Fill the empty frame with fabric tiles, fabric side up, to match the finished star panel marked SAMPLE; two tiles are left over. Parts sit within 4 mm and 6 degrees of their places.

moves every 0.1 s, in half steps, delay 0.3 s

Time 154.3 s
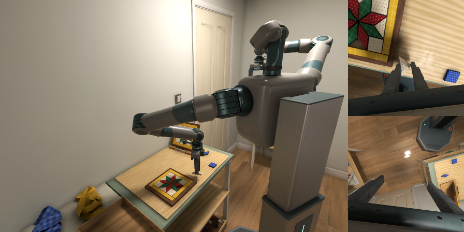C519 R657561577500600499408500461128e727494529 L526677480500600500532500595029e452578454

L457496465500454500500
L457498465502454500500
L455498464500454500500e485482431
L455500462500454500500e487480431
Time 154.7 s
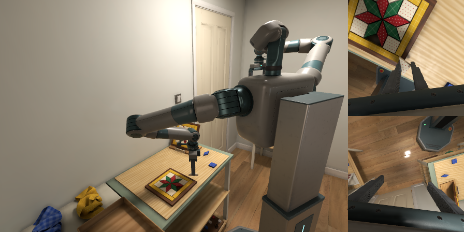C519 R657561577500600499408500461128e727494529 L519675475500600499506501600029e448576441

L455498464500454500500e490478436
L457498465500454502500
L457498465500454502500
L457500465500454500500
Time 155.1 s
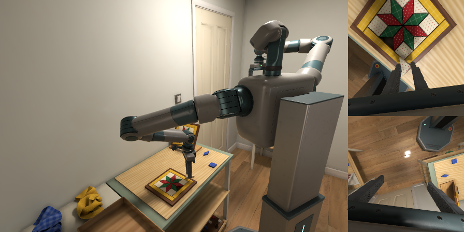C519 R657561577500600499408500461128e727494529 L510675468500600500475500597029e445572425

L457500465500454500500
L457502465500454500500
L459508467500458500500
L464518470500462500500
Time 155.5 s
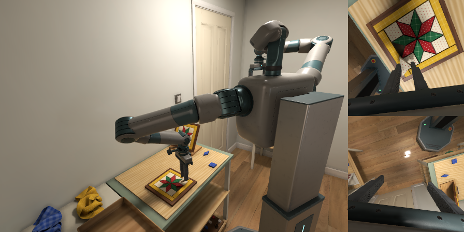C519 R657561577500600499408500461128e727494529 L504675463500600500453500588029e444570417

L471524477502470500500
L484528485502482502500
L491524491500490502500
hold
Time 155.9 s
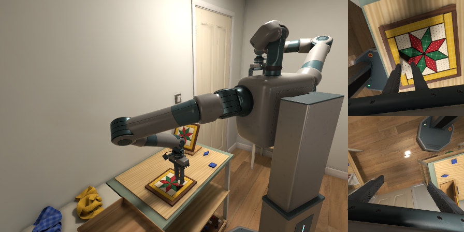C519 R657561577500600499408500461128e727494529 L496677457500600499430501571029e444567405

L500504498
hold
hold
hold
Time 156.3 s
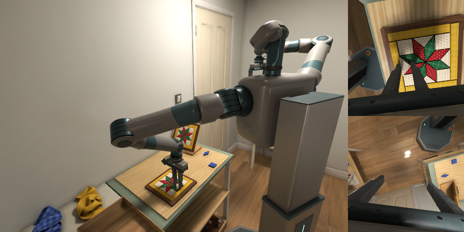C519 R657561577500600499408500461128e727494529 L494681456500600500426500567029e444568405

L502502500
L502506500502500498500
L502512500
L502516498
L502514498
